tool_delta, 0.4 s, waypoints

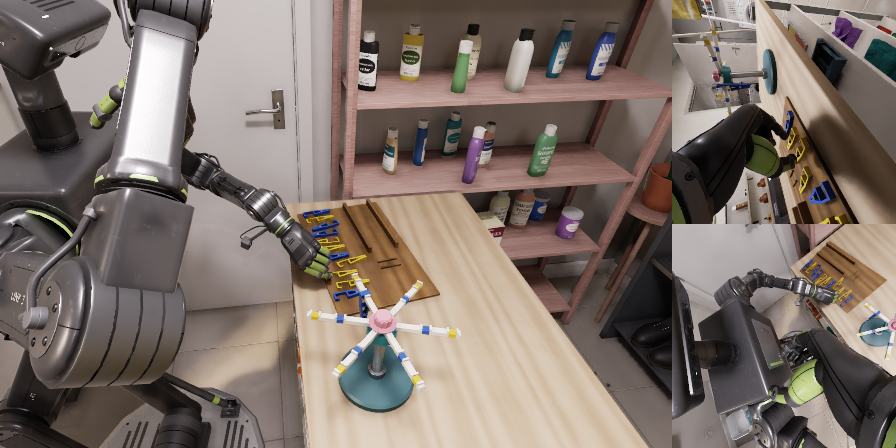R -276 232 525, -82 57 -1, 41 60 69, 49, tips 15 15 124, 21 79 125, 4 79 125, -12 80 122, -27 82 110. L -10 711 790, 72 67 21, -27 -1 96, 14, tips 15 -26 124, 15 -68 126, 6 -43 74, -10 -40 66, -21 -39 59. Base. Camera 759, 1 59 81, 100 -2 0

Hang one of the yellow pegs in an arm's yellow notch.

R500500500500500500501t500500500i500500500m500500500r500500500l500500500 L521501520498500498499t500500500i500501499m500500500r500500500l500501500 B500500500
